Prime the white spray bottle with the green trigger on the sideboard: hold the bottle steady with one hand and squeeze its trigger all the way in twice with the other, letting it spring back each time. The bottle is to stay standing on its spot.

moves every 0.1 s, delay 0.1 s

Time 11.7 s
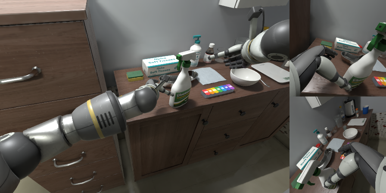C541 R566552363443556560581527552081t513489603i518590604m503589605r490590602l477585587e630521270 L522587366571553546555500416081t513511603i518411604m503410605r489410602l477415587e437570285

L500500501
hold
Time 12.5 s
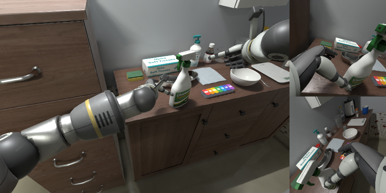C541 R566552362443556560581527552081t513489603i518590604m503589605r490590602l477585587e629521270 L522587366571553546554500416081t513511603i518411604m503410605r489410602l477415587e437570285

hold
hold
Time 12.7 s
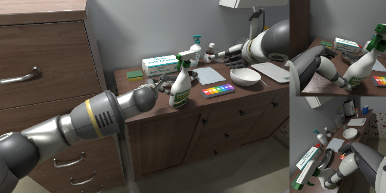C541 R566553362443556560581527552081t513489603i518590604m503589605r490590602l477585587e630521270 L522587366571553546554500416081t513511603i518411604m503410605r489410602l477415587e437570285

hold
hold
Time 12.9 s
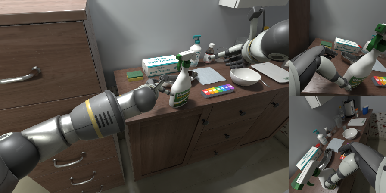C541 R566552362443556560581527552081t513489603i518590604m503589605r490590602l477585587e629521270 L522587366571553546554500416081t513511603i518411604m503410605r489410602l477415587e437570285

hold
hold
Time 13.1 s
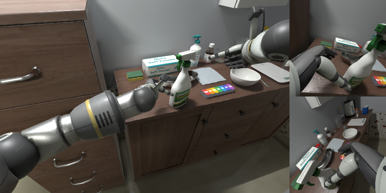C541 R566552362443556560581527552081t513489603i518590604m503589605r490590602l477585587e630521270 L522587366571553546554500416081t513511603i518411604m503410605r489410602l477415587e437570285

hold
hold
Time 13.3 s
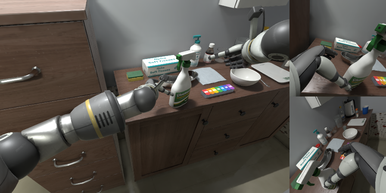C541 R566552362443556560581527552081t513489603i518590604m503589605r490590602l477585587e630521270 L522587366571553546554500416081t513511603i518411604m503410605r489410602l477415587e437570285

done
